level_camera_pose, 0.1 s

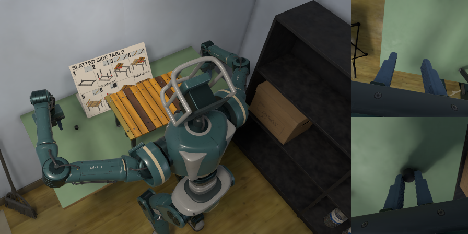R 300 1395 1323, 15 97 -21, 83 -1 56, 19. L -436 1143 733, 0 100 -1, 84 1 55, 42. Base. Camera 1416, 6 81 59, 100 -7 0
R575849581515597479583499556019 L391786433500600499584501555042 B500500500

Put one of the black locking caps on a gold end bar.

R575841579515597479583499556000
